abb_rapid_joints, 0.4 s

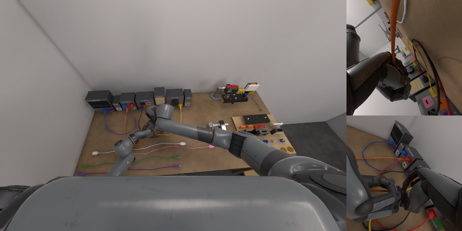R joints 35 17 -70 88 16 -48 38, 498 133 896, 2 6 -100, 72 69 6, 0, tips 17 35 107, 25 54 109, 6 45 63, -14 43 57. L joints -21 20 -21 87 -44 36 -39, 472 141 901, 98 -13 -12, 13 99 1, 0, tips 21 -38 124, 24 -55 121, 6 -50 120, -12 -33 68. Torso joints 807. Base. Head 0 58. Camera 119 0 1547, 53 0 -85, 0 -100 0
T_ROB_R: MoveAbsJ [34.6,16.8,-69.5,87.5,15.6,-48.1,38.0], vmax, fine, tool0;
T_ROB_R: g_MoveTo 0.0;
T_ROB_R: Set_thumb [16.7,34.7,107.3];
T_ROB_R: Set_index [24.5,53.7,109.3];
T_ROB_R: Set_middle [5.6,44.7,63.0];
T_ROB_R: Set_ring [-13.6,43.0,56.5];
T_ROB_L: MoveAbsJ [-20.5,20.5,-21.3,87.4,-43.7,36.2,-38.6], vmax, fine, tool0;
T_ROB_L: g_MoveTo 0.0;
T_ROB_L: Set_thumb [20.5,-38.1,123.7];
T_ROB_L: Set_index [24.3,-54.7,121.1];
T_ROB_L: Set_middle [5.6,-49.5,119.5];
T_ROB_L: Set_ring [-12.4,-32.6,67.8];
Set_torso [807.2];
Set_base [0.0,0.0,0.0];
Set_head [-0.1,58.1];

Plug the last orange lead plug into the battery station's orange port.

T_ROB_R: MoveAbsJ [34.6,16.8,-69.5,87.8,15.5,-48.4,38.1], vmax, fine, tool0;
T_ROB_R: g_MoveTo 0.3;
T_ROB_R: Set_thumb [17.1,34.7,106.8];
T_ROB_R: Set_index [24.5,53.8,108.8];
T_ROB_R: Set_middle [5.6,44.7,62.9];
T_ROB_R: Set_ring [-13.4,42.3,57.0];
T_ROB_L: MoveAbsJ [-20.5,20.6,-21.3,87.6,-43.8,36.0,-38.4], vmax, fine, tool0;
T_ROB_L: Set_thumb [23.2,-62.8,112.5];
T_ROB_L: Set_index [23.2,-39.9,113.3];
T_ROB_L: Set_middle [5.6,-48.3,119.4];
T_ROB_L: Set_ring [-12.6,-32.6,67.9];
Set_base [0.2,0.0,0.0];
